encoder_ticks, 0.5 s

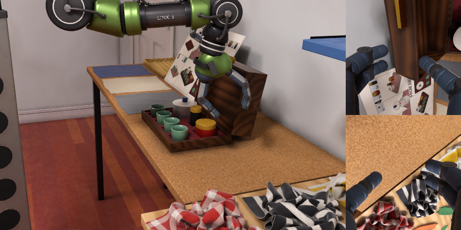R joints 33 -9 105 1 -111 7, 373 -419 941, 31 -28 -91, 70 -57 42, 58, tips 0 -38 145, 12 37 146, -12 37 147. L joints -40 28 77 1 -115 13, 548 -150 1059, 44 -21 -87, -77 41 -49, 42, tips 0 30 145, 12 -29 147, -12 -29 147. Torso joints 811. Base. Camera -286 -1079 1263, 55 75 -35, 81 -58 3
2422,1943,3244,2056,788,2127,58,0,-38,145,12,37,146,-12,37,147,1595,2362,2926,2063,738,2195,42,0,30,145,12,-29,147,-12,-29,147,811,0,0,2048

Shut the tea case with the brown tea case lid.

2489,1939,3247,1981,815,1775,58,0,-38,145,12,37,146,-12,37,147,1559,2491,2689,2132,803,2360,42,0,30,146,12,-29,147,-12,-29,147,811,0,0,2048
